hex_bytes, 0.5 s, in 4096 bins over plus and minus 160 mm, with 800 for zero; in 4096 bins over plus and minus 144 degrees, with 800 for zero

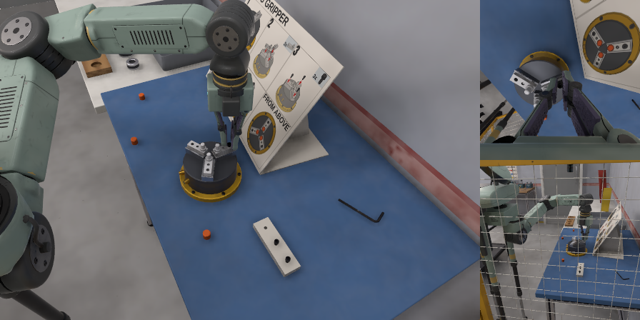R -5 497 499, 0 100 0, 100 0 8, 8. Camera 601, 3 75 66, 100 -4 0

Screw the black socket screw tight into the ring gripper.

7DA84F8038017FCB8BF49
